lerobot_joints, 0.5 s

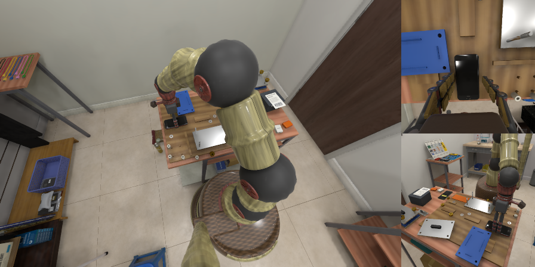R joints -24 12 26 96 0 46 111, 531 226 52, 0 -1 -100, -100 -6 0, 74. Torso joints 108. Camera 40 180 761, 46 -10 -88, -21 -98 0
{"j1.pos": -24.4, "j2.pos": 12.1, "j3.pos": 26.1, "j4.pos": 95.5, "j5.pos": -0.4, "j6.pos": 46.2, "j7.pos": 111.4, "grip.pos": 56, "t1.pos": 108.1}

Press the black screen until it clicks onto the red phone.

{"j1.pos": -24.4, "j2.pos": 12.6, "j3.pos": 26.6, "j4.pos": 95.5, "j5.pos": -0.4, "j6.pos": 45.3, "j7.pos": 111.4, "grip.pos": 56, "t1.pos": 108.1}
